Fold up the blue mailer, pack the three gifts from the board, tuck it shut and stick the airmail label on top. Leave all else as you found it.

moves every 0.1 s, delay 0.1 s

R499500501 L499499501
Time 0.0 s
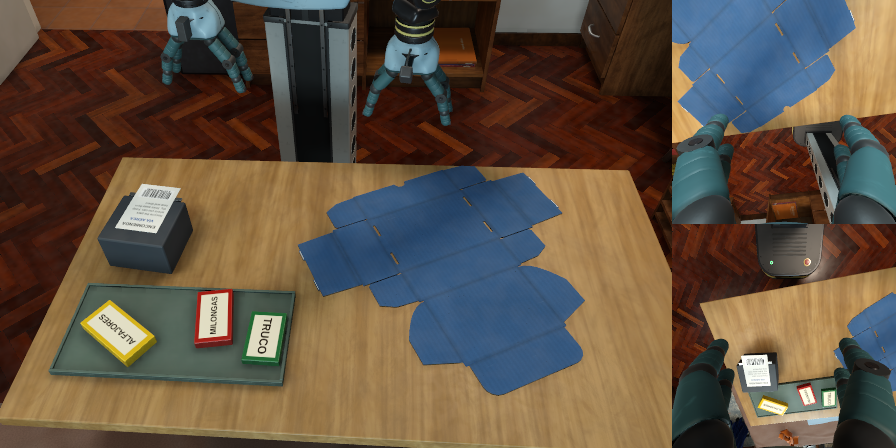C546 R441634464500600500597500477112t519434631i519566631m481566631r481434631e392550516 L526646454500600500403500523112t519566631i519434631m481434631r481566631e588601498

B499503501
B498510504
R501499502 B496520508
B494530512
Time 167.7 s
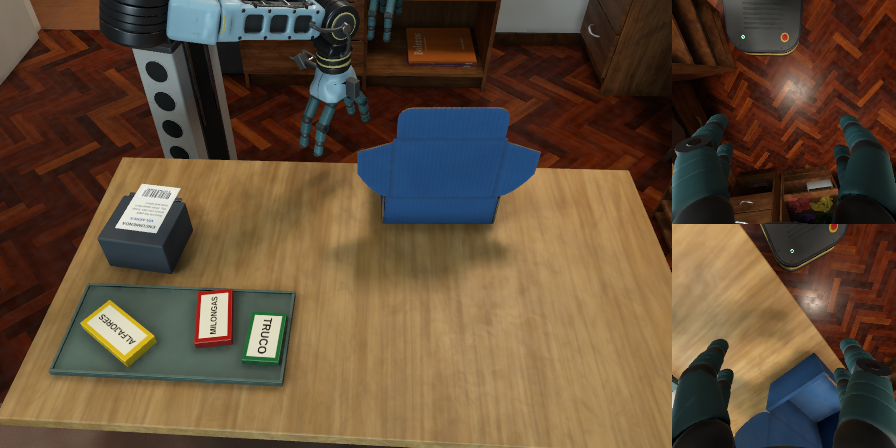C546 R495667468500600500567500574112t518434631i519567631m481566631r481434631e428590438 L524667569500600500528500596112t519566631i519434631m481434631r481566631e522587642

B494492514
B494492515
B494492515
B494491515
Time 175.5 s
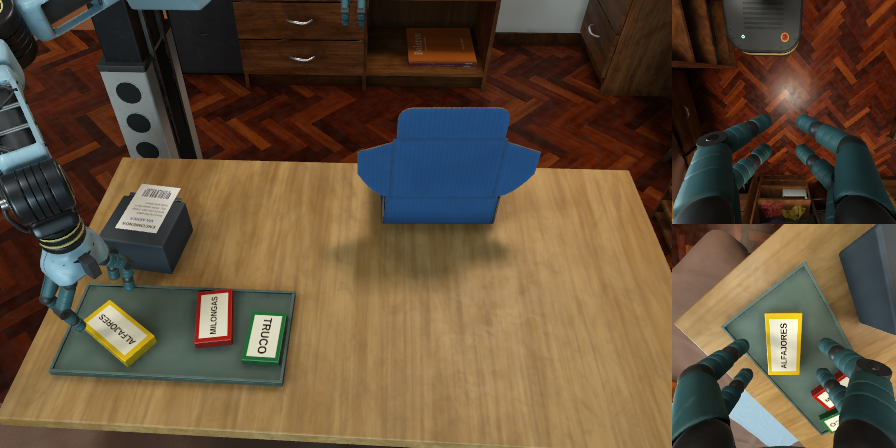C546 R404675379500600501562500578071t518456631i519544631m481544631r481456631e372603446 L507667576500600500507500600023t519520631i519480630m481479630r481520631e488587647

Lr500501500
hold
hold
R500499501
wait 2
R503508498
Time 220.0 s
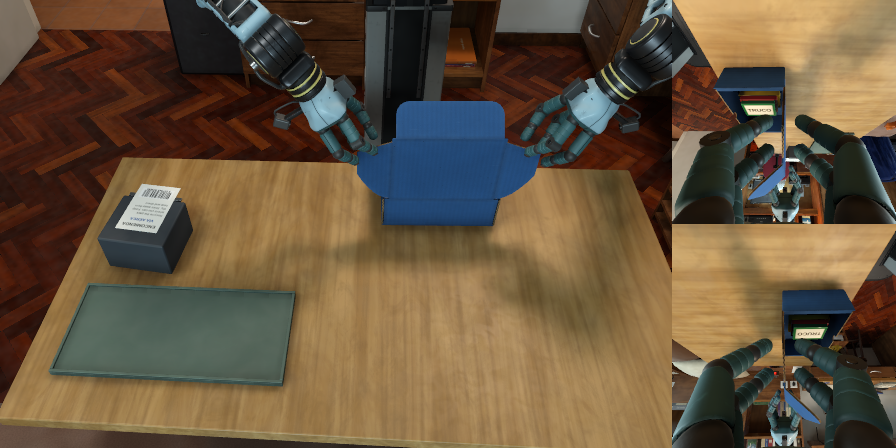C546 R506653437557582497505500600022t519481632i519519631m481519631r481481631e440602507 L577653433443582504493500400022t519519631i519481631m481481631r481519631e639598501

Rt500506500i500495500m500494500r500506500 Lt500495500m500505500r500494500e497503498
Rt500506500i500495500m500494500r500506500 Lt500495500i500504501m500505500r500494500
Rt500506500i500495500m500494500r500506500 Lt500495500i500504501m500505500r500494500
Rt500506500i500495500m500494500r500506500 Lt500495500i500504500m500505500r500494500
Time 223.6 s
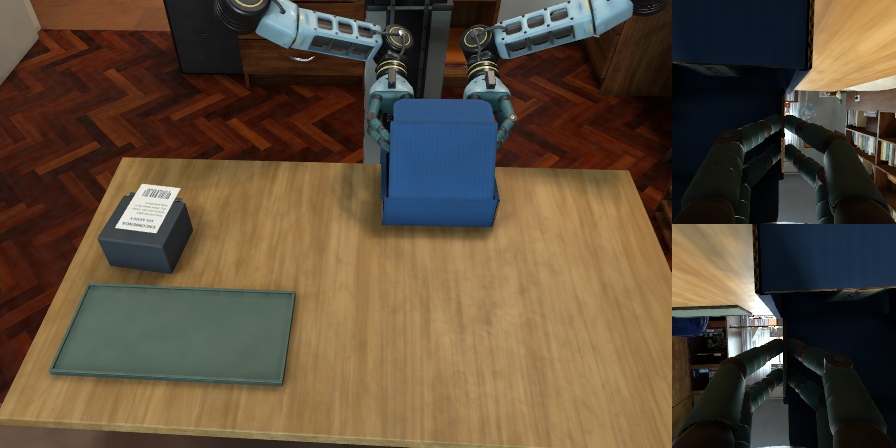C546 R520668459493527404600497492000t518494631i519507631m481507631r481494631e454621504 L566668457497527404600502498000t519506630i519492630m481492631r481505631e635616502

R500509506 L499509506491500500500e495517505
Le498507502
R500501502499500501500
L500500501
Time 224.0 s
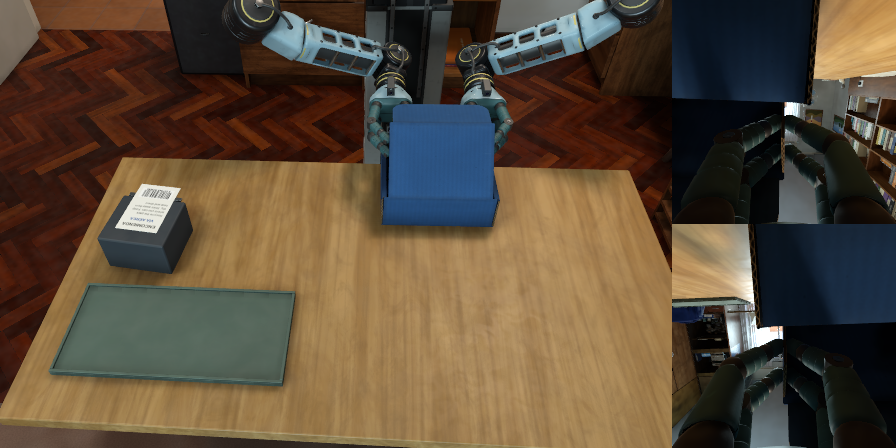C546 R520671461493516402600497492000t518494631i519507631m481507631r481494631e457628506 L565671459497515401600503497000t519506630i519492630m481493631r481506631e632623504

hold
Lt500490495i500516492m500518491r500482490
Lt500496498i500506497m500506497r500494497
Lt500501500i500499500m500499500r500501500
Lt500503500i500497500m500497500r500503500
Lt500505500i500495500m500495500r500504500
Lt500510500i500490500m500490500r500511499
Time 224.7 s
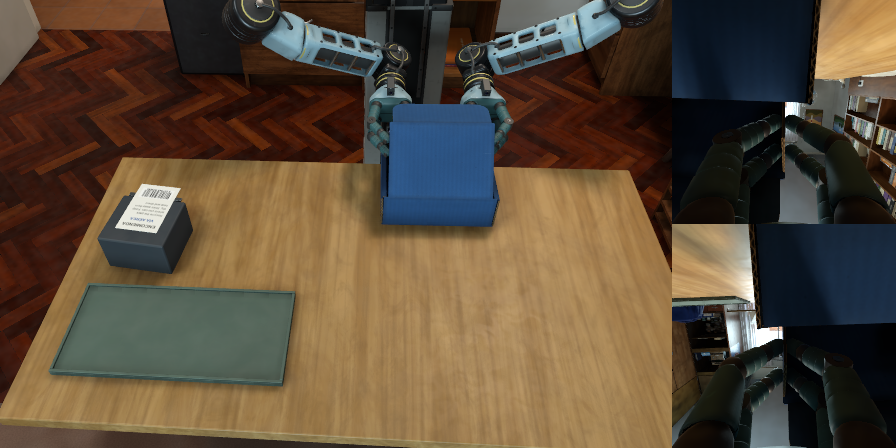C546 R520671461493515401600497493000t518494631i519507631m481507631r481494631e457628506 L565671459497515401600503497001t519508631i519491631m481491631r481509632e632623503

Rt500515492i500477486 Lt500510500i500493500m500492500r500511499
Lt500509500m500495500r500507499
Lt500503500r500502500
Lt500499500
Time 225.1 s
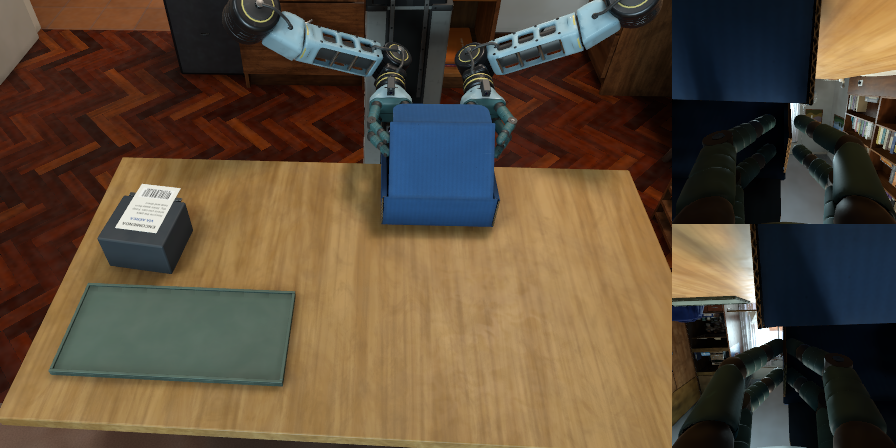C546 R520671461493515401600497493000t518494631i519507631m481507631r481494631e457628506 L565671459497515401600503497019t519519631i519483631m481483631r481518631e632623503

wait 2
L500499503
L500498513e506508508
L502496525e514514517
L511495531500501500500e521513524
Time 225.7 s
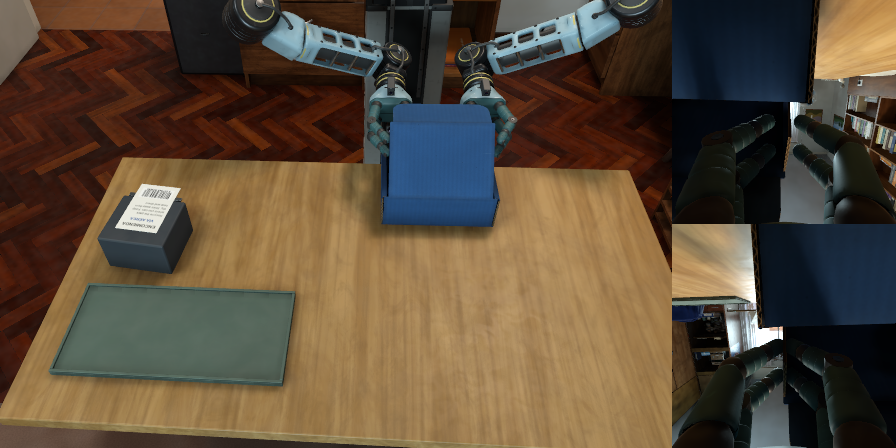C546 R520671461493515401600498493000t518494631i519507631m481507631r481494631e457628506 L565671460497516401600503497019t519518631i519483631m481483631r481518631e632624504

L521494528500502500500e530505528
L532495514504504500500e542488532
L537495499508508501500t500502500i500497500m500497500r500502500
L531493487513512502500
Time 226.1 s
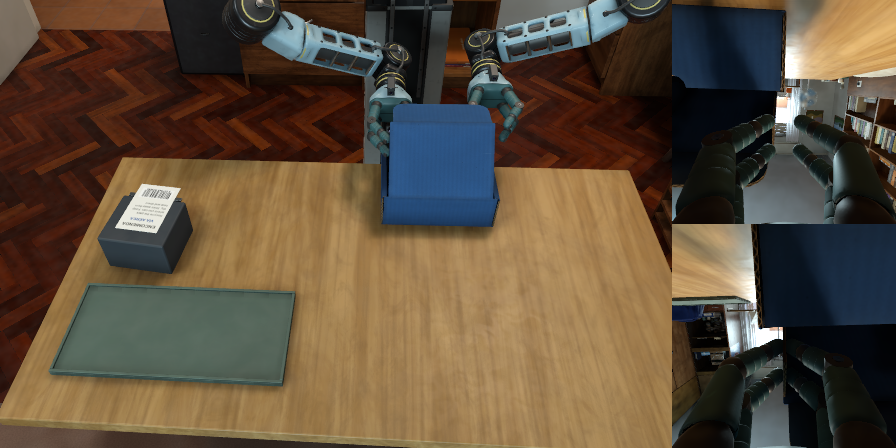C546 R520671461493515401600498493000t518494631i519507631m481507631r481494631e457628506 L572669469495518402600503495019t519518631i519483631m481483631r481518631e642626513

L520492482517516502500t500505500i500495500m500495500r500505500
L511491481520518502500
L508491480521519502500t500506500i500494500m500494500r500506500
Rt500514493m500476485 L508491480522519503500r500504500
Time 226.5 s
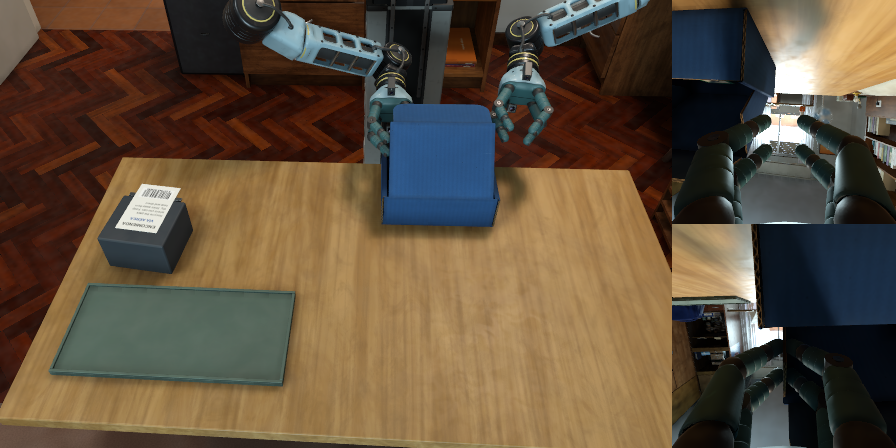C546 R520671461493515401600498493000t518494631i519507631m481507631r481494631e457628506 L580667463478535409598506479027t519522631i519479631m481479631r481522631e658611524

L508490480522519503500t500505500i500494500m500494500r500505500
L507490480521519503500r500504500
L505489481519518504500t500504500i500496500m500496500r500504500
Re500500500 L502490484516515504500t500504500i500496500m500496500r500504500e493464483
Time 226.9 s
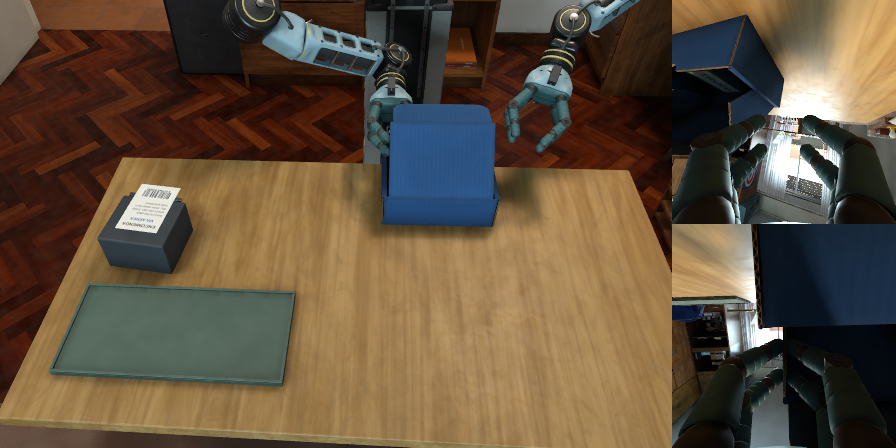C546 R520671461493515401600498492000t518494631i519507631m481507631r481494631e457628506 L583666456459557429590516461038t519527631i519473631m481473631r481527631e663600532

L502492487513512503500e490462479
L503494488510509502500e488466479
L504495488509507501500
L501496486509507502500t500503500i500497500m500497500r500504500e489488482
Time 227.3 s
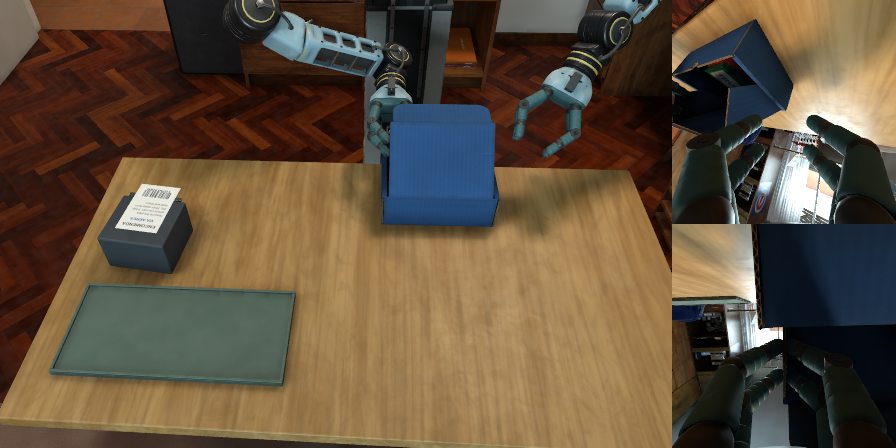C546 R520671461493515401600498492000t518494631i519507631m481507631r481494631e457628506 L584663451446566448582528450045t519531631i519469631m481469631r481530631e660588526

L495498482512511504500e491511481
L487501477516515508500t500505500i500495500m500495500r500506500e487527473
Re500499500 L478504473518517512500r500504500e478536463
L470506470518516514500t500505500i500494500m500494500r500506500e467540457
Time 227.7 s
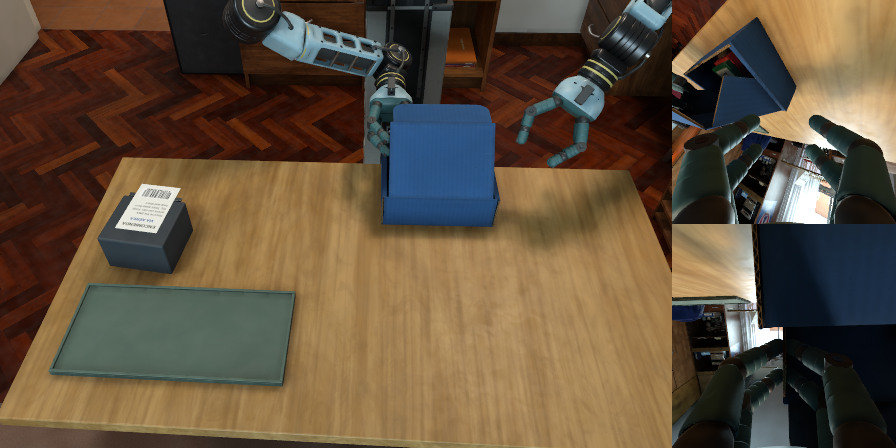C546 R520671461493515401600498492000t518494631i519507631m481507631r481494631e457628506 L583663445439571465575538445051t519534631i519467631m481467631r481534631e656589519

L466508468518515515500r500504500e455545453
R499500500 L464511469516514515500t500505500i500494500m500494500r500505500e445547456
L463515478513511513500r500504500e444544465
L462520488508507509500e450540476
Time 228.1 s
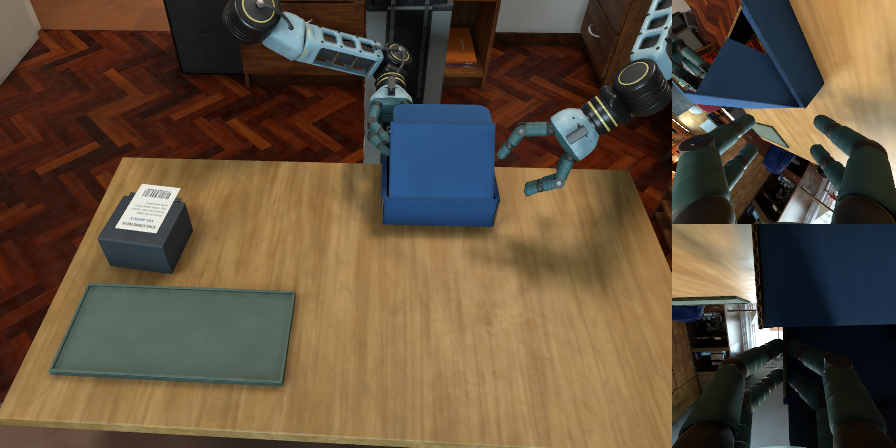C546 R520671461493515401600498492000t518494631i519507631m481507631r481494631e457628506 L571666434423564495555562444061t519539631i519461631m481461631r481539631e642604504

L464522497503504504500e463532488
Rt500510495i500483491m500482490r500516491 L470521502e476525495
Rt500503499i500495498m500495498r500505498 L481513504
Rt500499500i500501500m500501500r500499500
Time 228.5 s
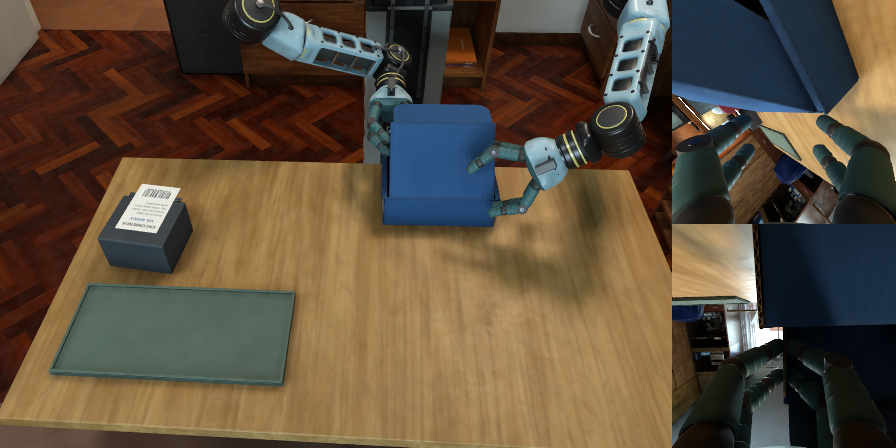C546 R520671461493515401600498493000t518494631i519507631m481507631r481494631e457628506 L559673432418557506545570445066t519541631i519459631m481459631r481541631e627616498

Rt500497500i500504500m500503500r500497500 L498501501
Rt500495500i500505500m500505500r500495500
Rt500492500i500509500m500508500r500491500
Rt500492499i500505500m500506499r500493499
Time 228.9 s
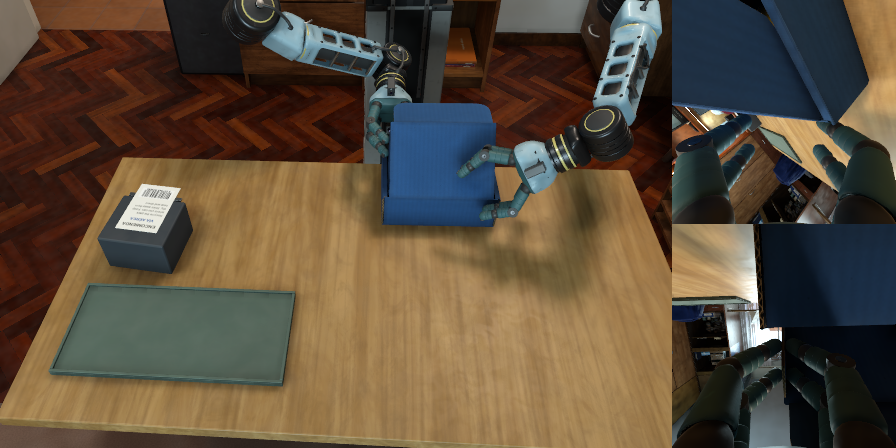C546 R520671461493515401600498492004t518490631i519510631m481510631r481490631e457628506 L556675432418557505546570445066t519541631i519459631m481459631r481541631e626617498

Rm500504500r500496500
Rt500499500m500501500 Li500500501
hold
R500499504
R501497515t500501500e496509508 Li500501500
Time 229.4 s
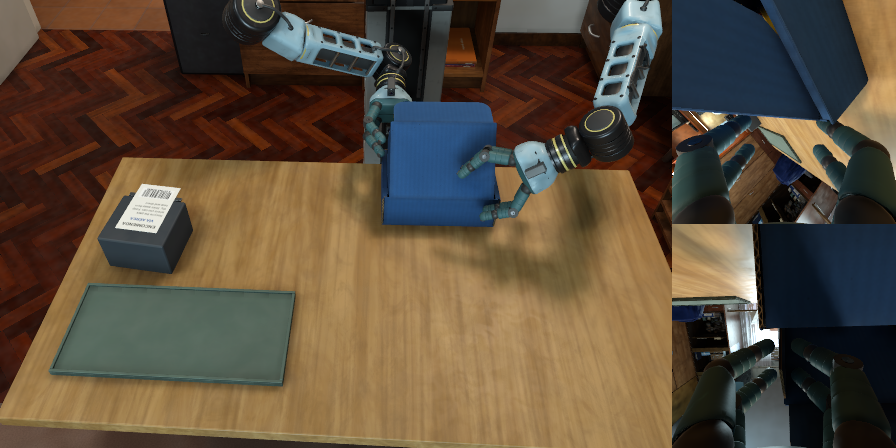C546 R520671461493515401600498492016t518483631i519515631m481516631r481484631e457628506 L556675432418558505546570445067t519541631i519458631m481459631r481541631e626617498

R499496526e492518516
R493495532500501499500e484521523
R483494531501501500500e477517525
R471491520506502501500
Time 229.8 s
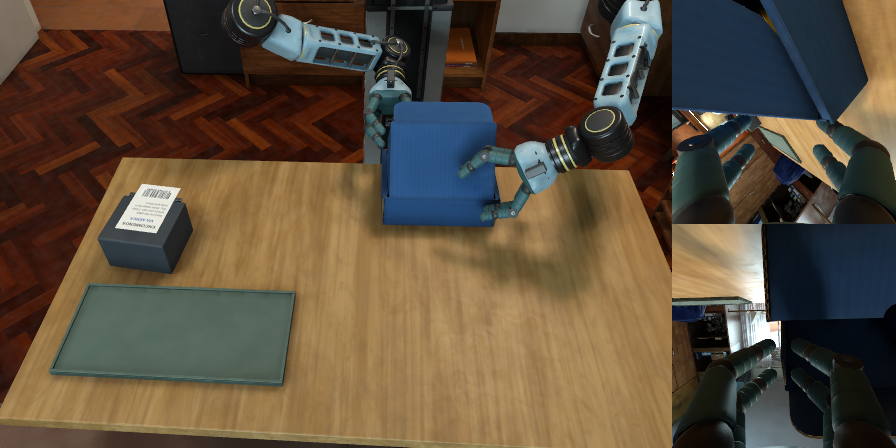C546 R520670468493516402600498492015t518484631i519515631m481516631r481484631e454633510 L556675432418557505546570445067t519541631i519458631m481459631r481541631e626617498

R465487508514503502500i500499500m500498500r500501500
R474480498525505502500t500505498i500493497m500492497r500508497
R487474494534506503500t500501500i500499500m500499500r500501500
R498469493539506504500t500506498i500492497m500491497r500509497
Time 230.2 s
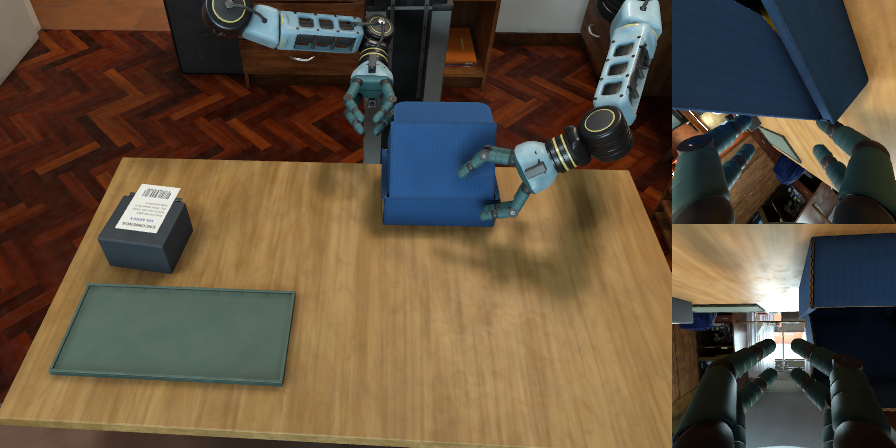C546 R510666473489531406599501488013t518485631i519514631m481514631r481486631e443630516 L556675432418558505546570445066t519541631i519458631m481459631r481541631e626617498

R503468493541506505500t500503501i500499501m500499501r500501501e511479479
R510468494541506504500t500502499i500497499m500496499r500504499e523479472
R520470495539504502500t500506498i500490497m500489496r500511496e532474467
R540478501530501498500t500502499i500498499m500497499r500503499e540467464
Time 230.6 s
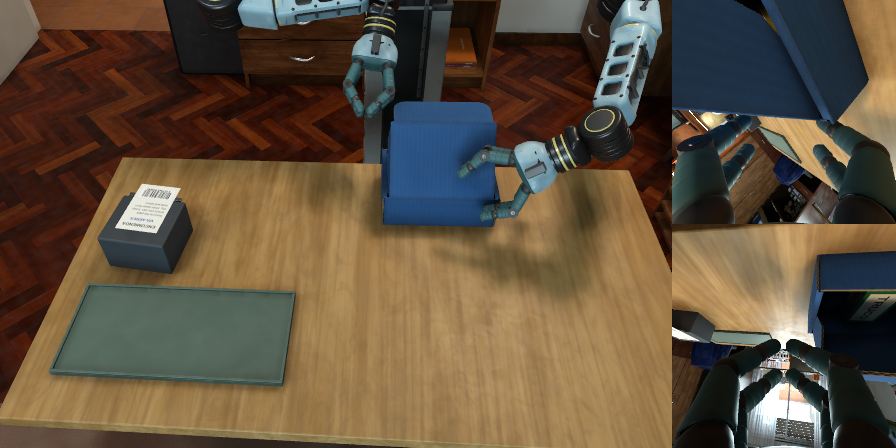C546 R509657470480571432598512484004t518489630i519510630m481509630r481490630e444623510 L556675432418558505546570445067t519541631i519458631m481459631r481541631e626617498

R557486506520498494500t500505499i500493498m500492497r500507497e547460465
R566493510511497493500t500500502i500501503m500499502r500500502e549458470
R568496511507496492500t500501502e550467478
R569498511506496491500t500502501i500500502r500501501e551483486 L500499502
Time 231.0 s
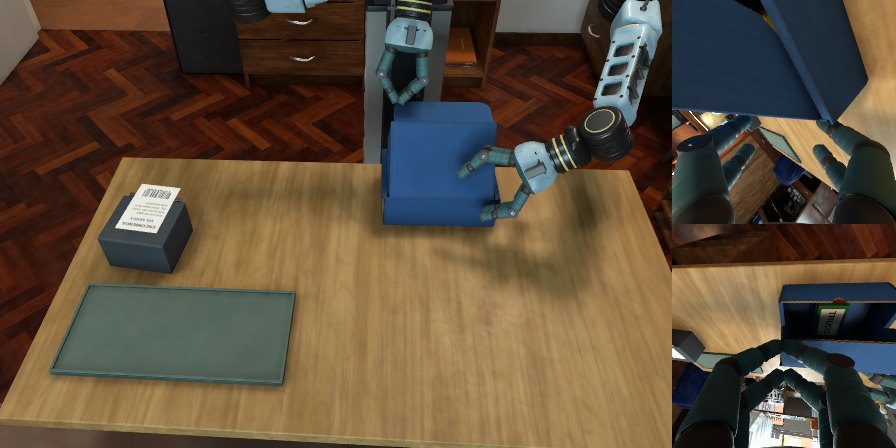C546 R527651471484588456599511488000t518492630i519506629m481506630r481493629e460610498 L556675432418558505546570445067t519541631i519458631m481459631r481541631e626617498

R565500511506496491500t500504500i500497500m500498500r500504500e548495492
R553508510505497492500t500505498i500493497m500492497r500507497
R536514508t500510495i500484492m500483492r500516492
R519513506501499497500t500503498i500494497m500493497r500506497
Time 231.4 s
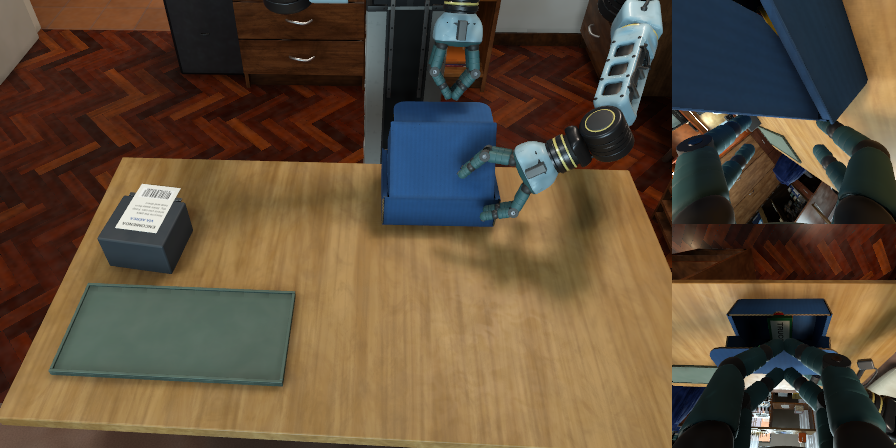C546 R550651474495592462600503493000t518493631i519506631m481506631r481493631e477606493 L557675432418557505546570445067t519541631i519458631m481459631r481541631e626617498

R507507503500499498500i500495498r500505498 Li500502500
Rt500502499m500495498
Ri500496498r500505498
Rt500502499m500495498r500505498
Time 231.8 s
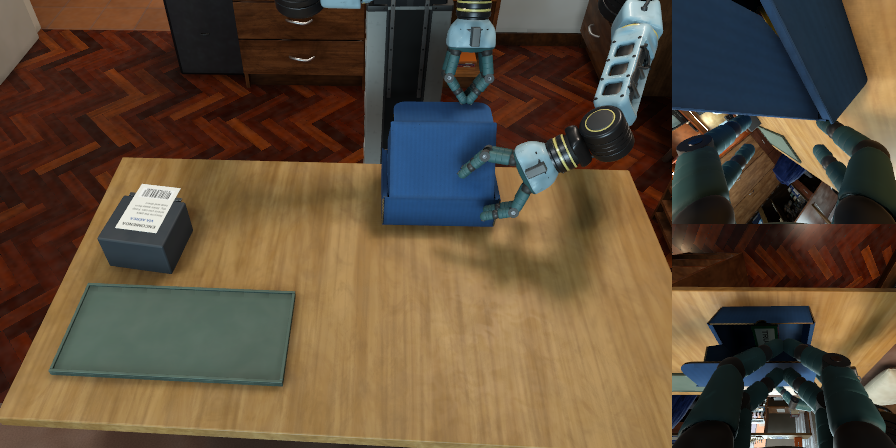C546 R555654475498593463600500494000t518493631i519506631m481505631r481493631e480608494 L557675432418558505546570445067t519541631i519458631m481459631r481541631e627617498

hold
Rm500496498
R499501501r500504498
R498501501
hold
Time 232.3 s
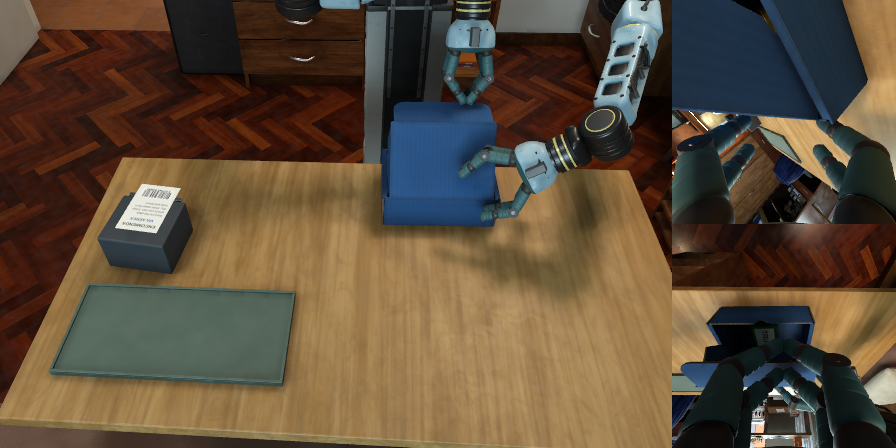C546 R555655475498593463600500494000t518493631i519506631m481506631r481493631e480608494 L557675432418557505546570445067t519541631i519458631m481459631r481541631e627617498

hold
hold
R500510502
R500522502 L501499502
R500530499m500496498
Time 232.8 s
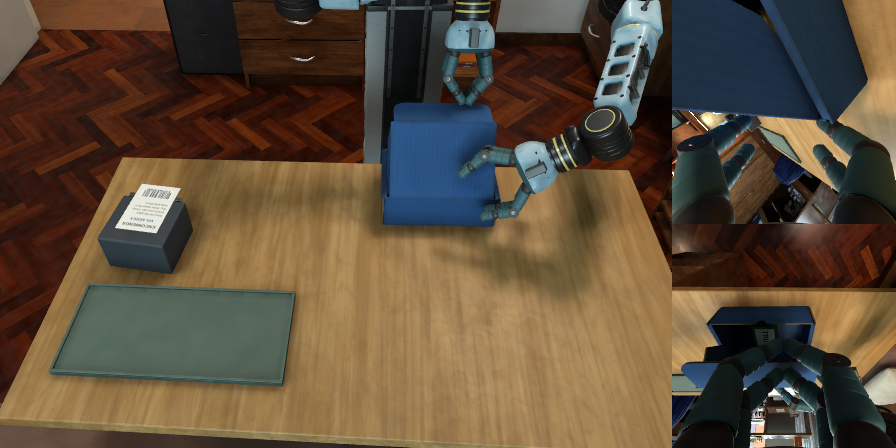C546 R555655475498593463600500494000t518493631i519506631m481506631r481493631e480608494 L557675432418557505546570445067t519541631i519458631m481459631r481541631e627617498

R499530494t500502499r500504498
R499526489i500497498 Li500499500
R498522487m500497498r500504498 L499500501498501500500i500499500
R499518489 L499500502497502500500
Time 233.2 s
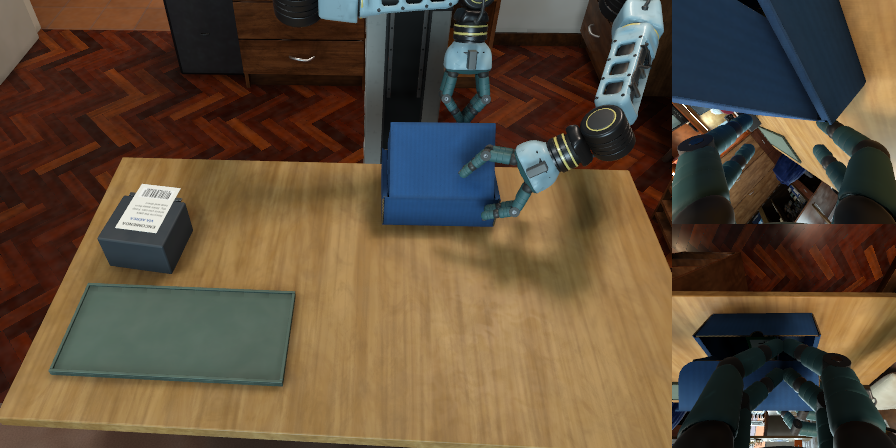C546 R555666474498593463600500494000t518493631i519506630m481505631r481493631e480613495 L557675433418558505546570445066t519541631i519459631m481459631r481541631e627617498

R499516492 L499501503495503500500
R499515497r500503499 L500501504494505500500
R499515501 L500502505492506501500t500500501
R499515504 L500503506491506501500
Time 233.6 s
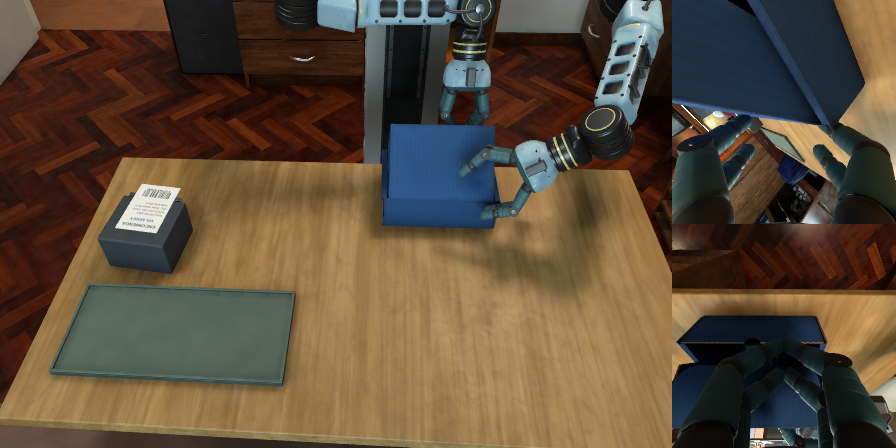C546 R555672470498593463600500494000t518493630i519506630m481506630r481493630e480615495 L557675433418558504544567440067t518541631i519458631m481459631r481541631e627618498

R499514506 L501504506490507500500
R499513507 L501506507489508500500
R499511508 L501508508489508500500
R500507507m500497499 L501507506492506500500i500502500
